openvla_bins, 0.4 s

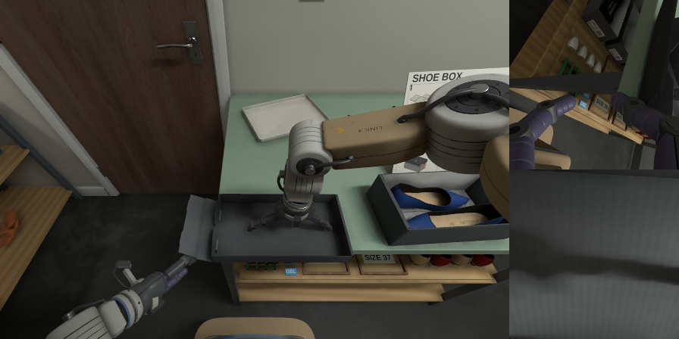R 92 162 618, 1 64 77, 100 -1 0, 126, tips 0 -102 126, 0 102 128. L -162 234 564, 43 -11 90, 55 -75 -35, 34, tips 0 24 146, 0 -26 146. Base. Head 0 50. Camera 1372, 0 -64 -77

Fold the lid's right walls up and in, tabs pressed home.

128 128 128 128 128 128 255 128 128 128 128 128 128 134 109 114 109 134 180 76 128 129 128 128 128 128 128 128 128 128 128
